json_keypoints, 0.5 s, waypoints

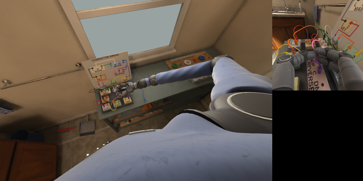R 625 -18 940, 23 88 -41, 97 -26 0, 0, tips 0 -15 161, 15 1 160, -15 11 161. Base. Head -19 58. Camera 120 -31 1734, 49 -17 -85, -33 -94 0
{"arm": {"points": [597.1, -123.6, 989.2, 615.6, -15.2, 940.0, 634.9, -20.3, 940.1], "thumb": [0.0, -15.4, 161.3], "index": [15.2, 1.1, 159.7], "middle": [-15.2, 10.6, 161.3]}, "base": [0.0, 0.0, 0.000], "head": [-0.335, 1.017]}

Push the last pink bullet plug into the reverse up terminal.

{"arm": {"points": [597.5, -118.4, 976.9, 615.8, -10.0, 927.7, 635.2, -15.1, 927.7], "thumb": [0.0, 8.6, 143.3], "index": [15.2, -14.1, 148.7], "middle": [-15.2, -10.3, 148.3]}, "base": [0.0, -0.1, -0.001]}
